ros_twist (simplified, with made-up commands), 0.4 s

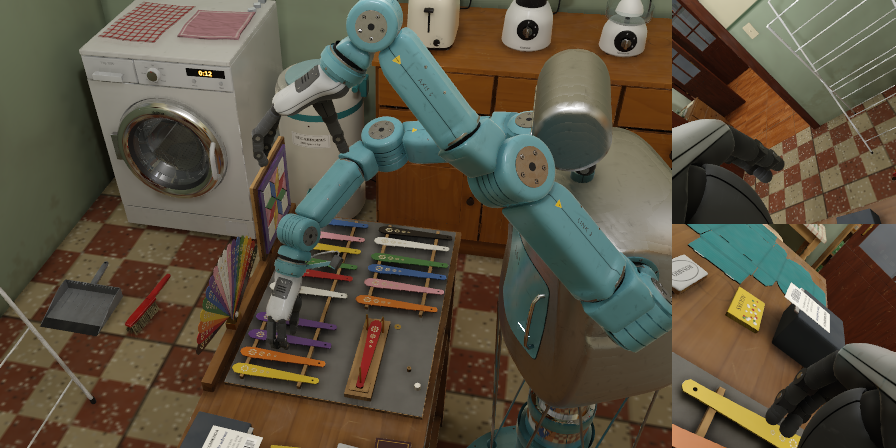R 592 -90 88, 0 3 -100, 56 83 3, 28, tips 15 25 124, 24 68 126, 7 69 126. L 534 51 636, 0 0 -100, -100 0 0, 96, tips 15 12 123, 21 -106 124, 4 -106 125. Base. Camera 574 944 1225, -7 -77 -63, -99 12 -4

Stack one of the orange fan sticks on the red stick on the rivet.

right_twist: {linear: {x: 0.020, y: -0.004, z: -0.100}, angular: {x: 0.01, y: -0.01, z: 0.54}}
right_gripper: {position: 0.028}
right_thumb: {thumb_x: 0.000, thumb_y: 0.000, thumb_z: 0.000}
right_index: {index_x: 0.000, index_y: 0.000, index_z: 0.000}
right_middle: {middle_x: 0.000, middle_y: 0.000, middle_z: 0.000}
left_twist: {linear: {x: 0.000, y: 0.000, z: 0.000}, angular: {x: 0.00, y: 0.00, z: 0.00}}
left_gripper: {position: 0.096}
left_thumb: {thumb_x: 0.000, thumb_y: 0.000, thumb_z: 0.000}
left_index: {index_x: 0.000, index_y: 0.000, index_z: 0.000}
left_middle: {middle_x: 0.000, middle_y: 0.000, middle_z: 0.000}
cmd_vel: {linear: {x: 0.000, y: 0.000}, angular: {z: 0.000}}
